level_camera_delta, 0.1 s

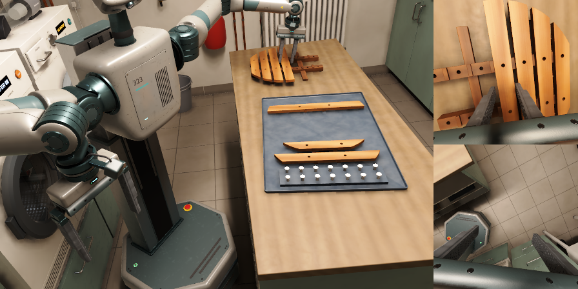R -289 548 463, 0 100 0, -56 0 -83, 128. L 253 746 1609, -16 99 0, -99 -16 3, 47. Base. Camera 791, -7 60 79, 99 12 0

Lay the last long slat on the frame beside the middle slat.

R500500500500500500500 L502472486500498500505 B500500500
